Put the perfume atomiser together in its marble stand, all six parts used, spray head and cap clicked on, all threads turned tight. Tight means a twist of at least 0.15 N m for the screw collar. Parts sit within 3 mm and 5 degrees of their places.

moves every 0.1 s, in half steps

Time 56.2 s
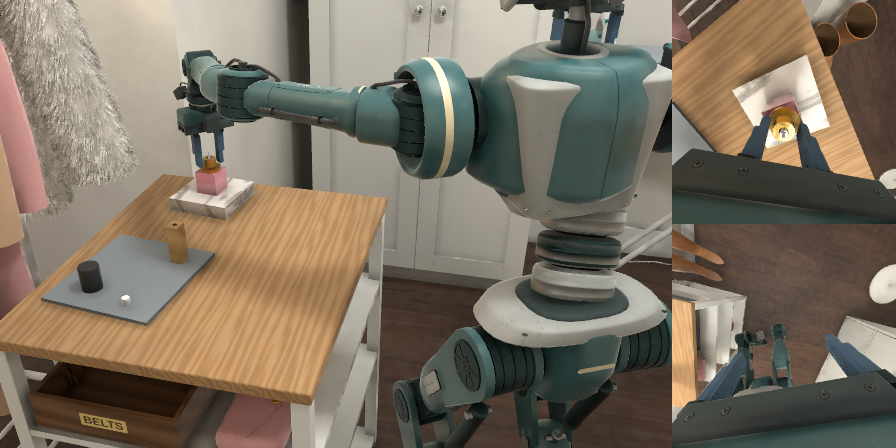C530 R625591586500600499597500524110e693551558 L430654588500600499584500554038e461591520

L500500500500454500500
L500500500500412500500
L500500500500390500500
L500500500500384500500
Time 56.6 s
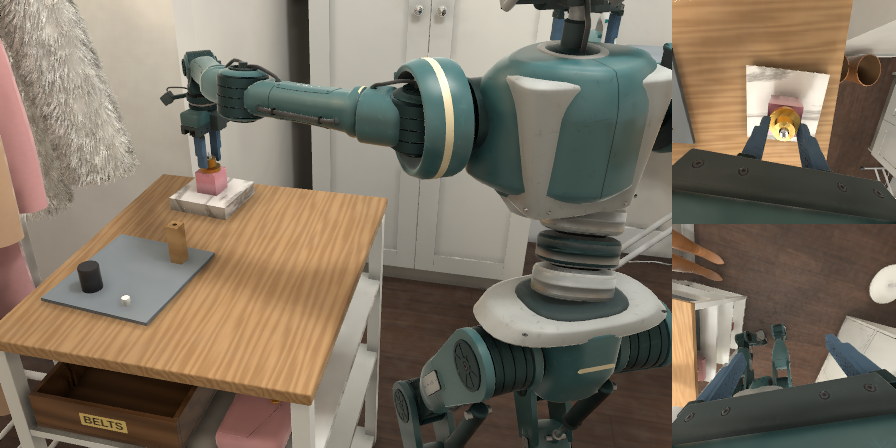C530 R625591586500600499597500524110e693551558 L430654588500600499537501593038e461591520

L500500500500384500500
L500500500500382500500
L501500502500384500500
L501500502501384502500
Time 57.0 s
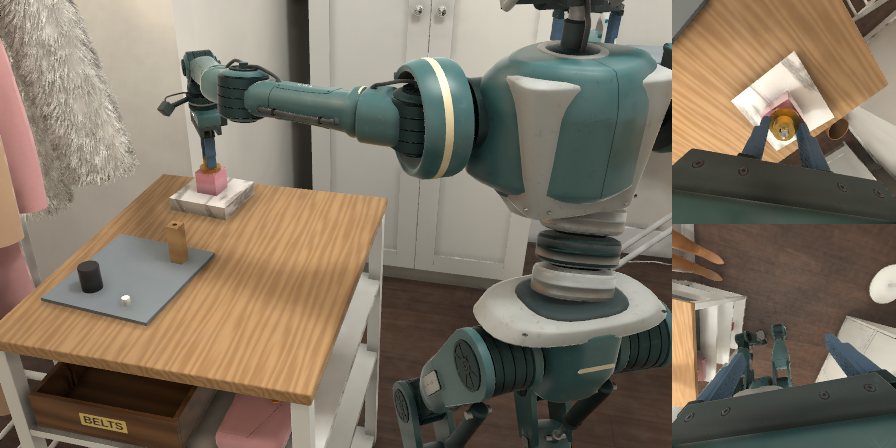C530 R625591586500600499597500524110e693551558 L430654588500600499456501590038e461591521

L500500500501384502500
L499500498502384499500
L500500500502384499500e499494498
L500500500500384500500
